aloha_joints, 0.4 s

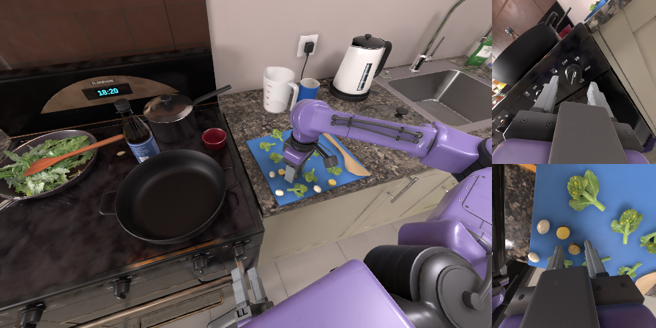R joints 112 83 67 124 -55 -106 50, 405 -335 939, 0 1 -100, 40 -92 -1, 39. L joints -12 13 94 106 106 -90 64, 238 -90 848, 99 -17 0, -11 -63 -77, 56. Torso joints 733. Base. Head -26 50. Camera 119 -34 1445, 58 -28 -77, -44 -90 0
[-0.209, 0.219, 1.643, 1.842, 1.854, -1.576, 1.124, 0.60, 1.950, 1.449, 1.173, 2.164, -0.954, -1.848, 0.881, 0.42, 0.733, 0.000, 0.000, 0.000, -0.452, 0.872]

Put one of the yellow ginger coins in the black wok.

[-0.209, 0.218, 1.644, 1.841, 1.854, -1.576, 1.125, 0.60, 1.939, 1.448, 1.164, 2.163, -0.977, -1.825, 0.870, 0.39, 0.733, 0.000, 0.000, 0.000, -0.451, 0.871]
